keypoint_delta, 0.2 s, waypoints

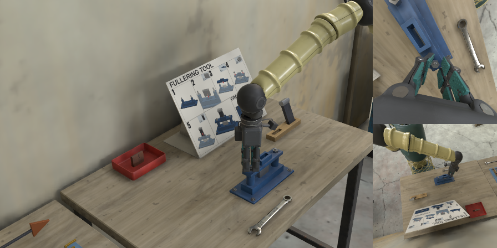R 158 875 1241, 0 100 0, -1 0 -100, 25. Base. Camera 988, -3 50 86, 100 5 0

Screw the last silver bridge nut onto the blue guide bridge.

R500501499481500492518500509 B500500500
